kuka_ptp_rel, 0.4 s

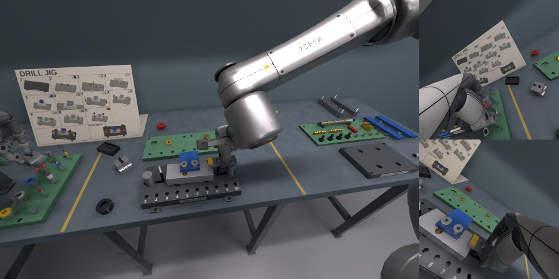R joints 119 58 -100 135 -108 70 -72, 449 -101 106, 0 1 -100, 100 -2 0, 12, tips 15 31 134, 16 70 135, 7 48 68, -11 47 60. L joints 103 110 -85 127 -95 72 -125, 462 380 192, 0 0 -100, -97 -23 0, 6, tips 16 -34 134, 17 -67 135, 7 -47 80, -11 -43 71. Torso joints 618. Base. Head -9 41. Camera 137 -12 465, 74 -12 -66, -16 -99 0

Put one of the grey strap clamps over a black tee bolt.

R: PTP_REL {A1 -1.06, A2 -0.76, A3 -0.30, A4 0.29, A5 -1.59, A6 0.18, A7 1.26}
R: GRIP(0.0)
